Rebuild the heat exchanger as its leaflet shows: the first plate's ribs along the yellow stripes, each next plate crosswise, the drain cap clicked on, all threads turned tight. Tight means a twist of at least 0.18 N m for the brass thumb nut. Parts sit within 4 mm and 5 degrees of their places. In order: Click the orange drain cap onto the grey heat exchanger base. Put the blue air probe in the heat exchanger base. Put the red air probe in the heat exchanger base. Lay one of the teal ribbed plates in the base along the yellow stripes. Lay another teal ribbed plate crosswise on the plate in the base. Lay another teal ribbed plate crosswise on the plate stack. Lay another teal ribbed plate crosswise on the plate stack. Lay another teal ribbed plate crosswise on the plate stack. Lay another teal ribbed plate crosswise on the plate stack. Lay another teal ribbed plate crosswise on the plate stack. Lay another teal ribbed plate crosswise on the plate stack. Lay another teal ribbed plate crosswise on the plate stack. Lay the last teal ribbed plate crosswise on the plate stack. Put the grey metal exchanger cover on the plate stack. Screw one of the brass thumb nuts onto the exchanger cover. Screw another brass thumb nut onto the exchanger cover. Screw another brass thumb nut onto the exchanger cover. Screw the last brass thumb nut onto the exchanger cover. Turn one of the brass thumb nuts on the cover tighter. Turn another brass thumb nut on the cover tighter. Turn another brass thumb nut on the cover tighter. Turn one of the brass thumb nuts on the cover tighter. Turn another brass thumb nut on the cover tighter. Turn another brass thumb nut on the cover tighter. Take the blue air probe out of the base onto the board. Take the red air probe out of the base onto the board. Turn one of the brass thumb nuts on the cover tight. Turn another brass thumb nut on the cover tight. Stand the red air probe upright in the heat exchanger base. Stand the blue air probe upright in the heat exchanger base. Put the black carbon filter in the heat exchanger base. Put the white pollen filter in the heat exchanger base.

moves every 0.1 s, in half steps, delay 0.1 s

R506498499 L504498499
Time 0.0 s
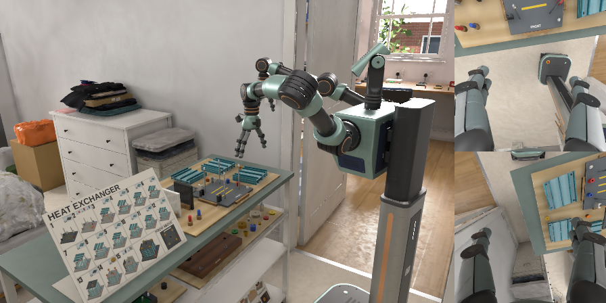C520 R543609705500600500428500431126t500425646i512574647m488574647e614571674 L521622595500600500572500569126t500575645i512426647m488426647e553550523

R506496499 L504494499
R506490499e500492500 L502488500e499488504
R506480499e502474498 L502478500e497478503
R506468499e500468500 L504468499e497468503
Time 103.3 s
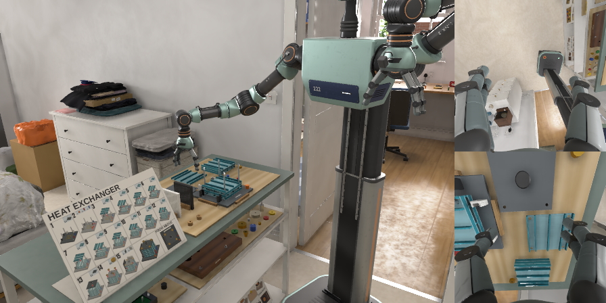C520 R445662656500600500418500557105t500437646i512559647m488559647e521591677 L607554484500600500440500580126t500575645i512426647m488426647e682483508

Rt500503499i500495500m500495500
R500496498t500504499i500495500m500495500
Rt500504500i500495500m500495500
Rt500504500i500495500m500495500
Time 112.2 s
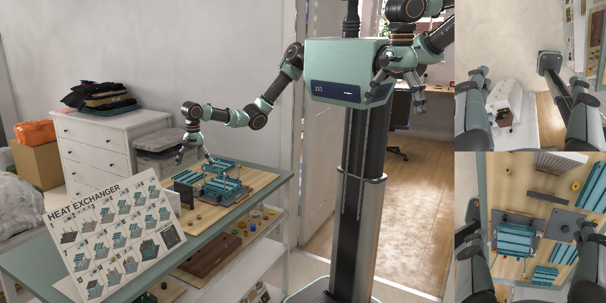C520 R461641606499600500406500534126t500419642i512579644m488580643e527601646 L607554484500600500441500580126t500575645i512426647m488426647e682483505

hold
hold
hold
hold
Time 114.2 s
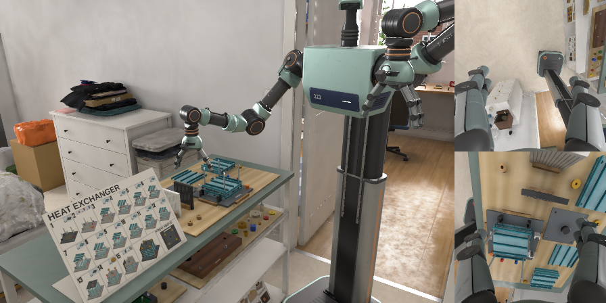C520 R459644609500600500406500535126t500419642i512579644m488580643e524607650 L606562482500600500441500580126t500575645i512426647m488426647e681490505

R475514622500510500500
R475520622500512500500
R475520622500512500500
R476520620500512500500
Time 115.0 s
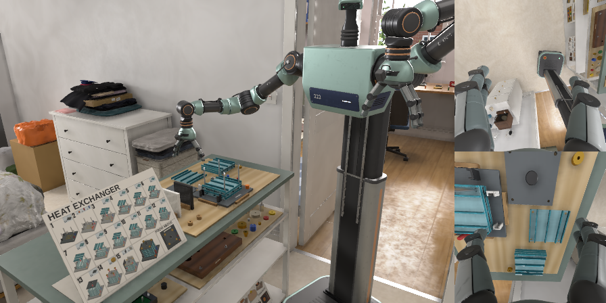C520 R448651659500600500414500550126t500419642i512579644m488580643e523592687 L606562483500600500441500580126t500575645i512426647m488426647e681490505

R486582575500510502500
R490594553502510502500
R496584528
R500566510
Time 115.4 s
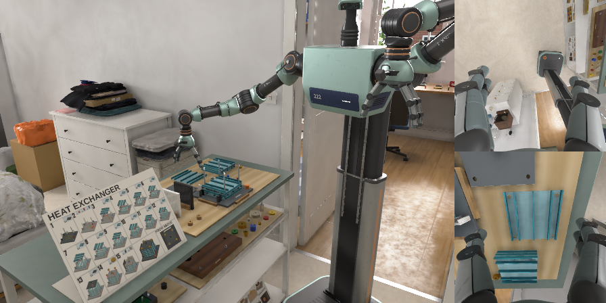C520 R444668677500600499418500557126t500419642i512579643m488580643e522592685 L606562483500600500441500580126t500575645i512426647m488426647e681490505

R502534500
hold
hold
hold
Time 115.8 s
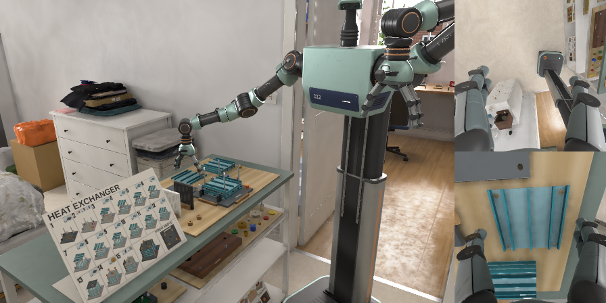C520 R444678678500600500418500557126t500419642i512579643m488580643e520595679 L606562483500600500441500580126t500575645i512426647m488426647e681490505

hold
hold
R500498498
R501498496
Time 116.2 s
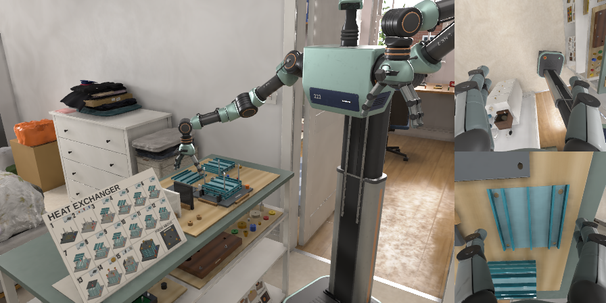C520 R444677678500600500418500557126t500419642i512579643m488580643e520595679 L606562483500600500441500580126t500575645i512426647m488426647e681490505

hold
hold
R503500503
R503512503
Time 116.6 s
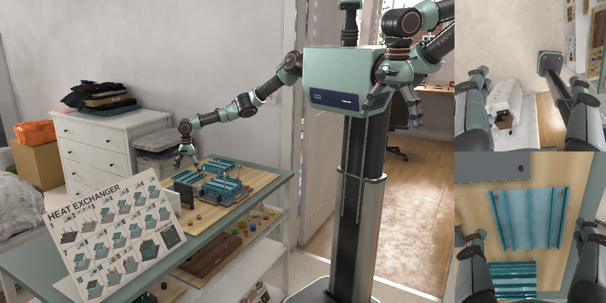C520 R444677678500600500418500557126t500419642i512579643m488580643e520595679 L606562483500600500441500580126t500575645i512426647m488426647e681490505

R505526503
R504530501
R502528498
R502516500500500500500
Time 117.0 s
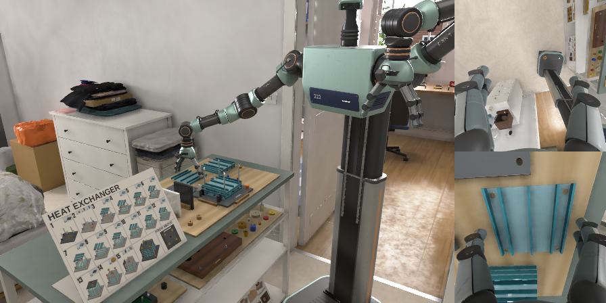C520 R444682678500600500418500557126t500419642i512579643m488580643e519595676 L606562483500600500441500580126t500575645i512426647m488426647e681490505

hold
hold
R504496501
hold
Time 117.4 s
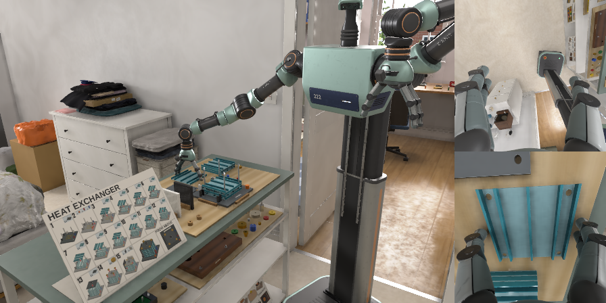C520 R444685678500600500418500557126t500419642i512579643m488580643e517595674 L606562483500600500441500580126t500575645i512426647m488426647e681490505

hold
L502498500
R502488500e497490497 L502488500e498488502
R502472500e497474497 L504474501e498474500
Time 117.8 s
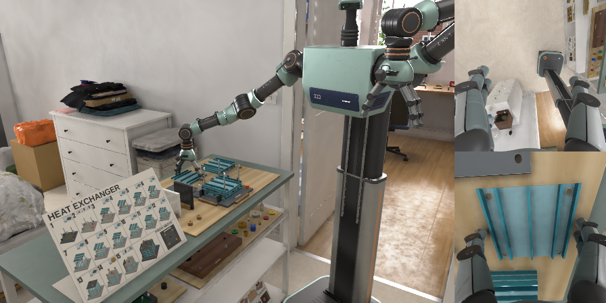C520 R444685678500600500418500557126t500419642i512579643m488580643e518595674 L606562483500600500441500580126t500575645i512426647m488426647e681490505

R502462500e498462498 L504464501e498464500
R504466501e498466498 L504468501e498466500
R504478501e498478498 L504480501e496478499
hold
